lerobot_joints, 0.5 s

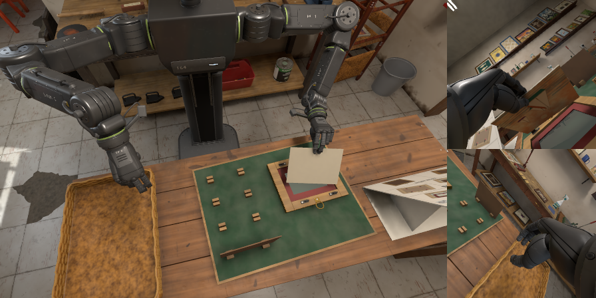R joints 109 52 -95 106 81 -67 41, 556 -172 284, 0 0 -100, 95 30 0, 30, tips 13 18 104, 20 61 105, 5 60 105, -8 33 56, -17 33 50. L joints 87 95 -128 121 -77 -41 151, 474 362 144, 80 -15 -58, -57 11 -81, 0, tips 12 -34 104, 20 -43 105, 5 -43 105, -8 -36 47, -18 -35 43. Torso joints 738. Base. Camera 795 1 808, -49 6 -87, 14 99 -1
{"right_j1.pos": 108.5, "right_j2.pos": 51.5, "right_j3.pos": -94.9, "right_j4.pos": 105.6, "right_j5.pos": 80.6, "right_j6.pos": -66.7, "right_j7.pos": 40.6, "right_grip.pos": 37, "right_thumb_x.pos": 12.6, "right_thumb_y.pos": 18.2, "right_thumb_z.pos": 104.5, "right_index_x.pos": 19.7, "right_index_y.pos": 60.6, "right_index_z.pos": 105.2, "right_middle_x.pos": 5.2, "right_middle_y.pos": 60.3, "right_middle_z.pos": 105.1, "right_ring_x.pos": -7.9, "right_ring_y.pos": 33.4, "right_ring_z.pos": 55.5, "right_little_x.pos": -17.5, "right_little_y.pos": 32.7, "right_little_z.pos": 50.3, "left_j1.pos": 87.5, "left_j2.pos": 94.9, "left_j3.pos": -127.5, "left_j4.pos": 121.2, "left_j5.pos": -77.3, "left_j6.pos": -40.9, "left_j7.pos": 150.6, "left_grip.pos": 0, "left_thumb_x.pos": 12.5, "left_thumb_y.pos": -33.6, "left_thumb_z.pos": 103.6, "left_index_x.pos": 19.7, "left_index_y.pos": -43.1, "left_index_z.pos": 105.1, "left_middle_x.pos": 5.1, "left_middle_y.pos": -42.8, "left_middle_z.pos": 104.9, "left_ring_x.pos": -8.2, "left_ring_y.pos": -36.0, "left_ring_z.pos": 46.8, "left_little_x.pos": -18.4, "left_little_y.pos": -34.7, "left_little_z.pos": 42.9, "t1.pos": 738.1, "forward.pos": 0.0, "left.pos": 0.0, "turn_left.pos": 0.0}

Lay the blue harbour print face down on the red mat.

{"right_j1.pos": 108.5, "right_j2.pos": 51.5, "right_j3.pos": -94.9, "right_j4.pos": 105.6, "right_j5.pos": 80.6, "right_j6.pos": -66.8, "right_j7.pos": 40.6, "right_grip.pos": 36, "right_thumb_x.pos": 12.7, "right_thumb_y.pos": 18.5, "right_thumb_z.pos": 104.4, "right_index_x.pos": 19.7, "right_index_y.pos": 60.6, "right_index_z.pos": 105.1, "right_middle_x.pos": 6.0, "right_middle_y.pos": 60.3, "right_middle_z.pos": 105.1, "right_ring_x.pos": -7.9, "right_ring_y.pos": 33.4, "right_ring_z.pos": 55.6, "right_little_x.pos": -17.3, "right_little_y.pos": 32.7, "right_little_z.pos": 50.4, "left_j1.pos": 85.4, "left_j2.pos": 91.6, "left_j3.pos": -129.1, "left_j4.pos": 117.5, "left_j5.pos": -80.5, "left_j6.pos": -43.8, "left_j7.pos": 153.3, "left_grip.pos": 0, "left_thumb_x.pos": 16.2, "left_thumb_y.pos": -65.3, "left_thumb_z.pos": 84.7, "left_index_x.pos": 15.7, "left_index_y.pos": -26.3, "left_index_z.pos": 95.9, "left_middle_x.pos": 3.5, "left_middle_y.pos": -27.1, "left_middle_z.pos": 95.4, "left_ring_x.pos": -8.3, "left_ring_y.pos": -36.2, "left_ring_z.pos": 46.5, "left_little_x.pos": -18.1, "left_little_y.pos": -34.7, "left_little_z.pos": 43.0, "t1.pos": 738.1, "forward.pos": -0.1, "left.pos": 0.0, "turn_left.pos": 0.0}
